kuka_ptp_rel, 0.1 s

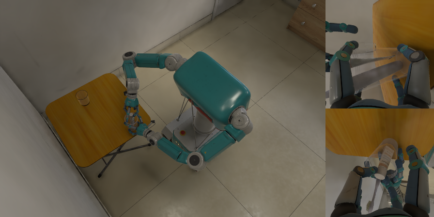R joints 51 67 -19 132 71 -85 -63, 485 -242 613, 36 29 -88, -59 81 2, 18, tips 0 -15 123, 75 0 122, 0 16 123, -75 0 122. L joints 84 15 -81 77 51 -2 59, 495 -226 533, 15 -96 -25, -72 7 -69, 105, tips 0 56 124, 65 0 123, 0 -62 124, -52 0 123. Torso joints 86. Camera 845 454 1971, -34 -38 -86, -77 64 2

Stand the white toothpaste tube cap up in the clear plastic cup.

R: PTP_REL {A1 -0.56, A2 -0.19, A3 -0.43, A4 -0.14, A5 -0.77, A6 0.56, A7 -0.24}
R: GRIP(2.6)
L: GRIP(90.6)
